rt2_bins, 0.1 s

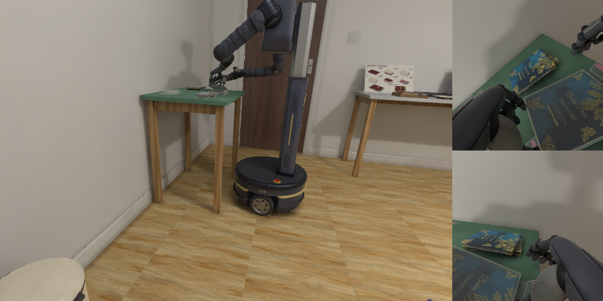R 553 -250 813, 32 57 -76, 94 -6 35, 77, tips 14 1 125, 21 93 126, 4 93 125, -12 94 121, -28 94 108. L 501 -99 834, 2 -1 -100, -100 -7 -2, 43, tips 11 -7 124, 13 -87 125, 6 -44 74, -10 -40 66, -22 -39 59. Base. Camera -217 1596 956, 32 -89 -34, -94 -35 4

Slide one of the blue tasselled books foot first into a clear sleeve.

0 128 129 127 116 131 124 56 129 128 128 128 128 128 128 128 128 128 128 128 128 128 128 128 130 120 120 127 128 176 128 130 128 128 126 128 128 128 128 128 128 128 128 128 128 128 128 128
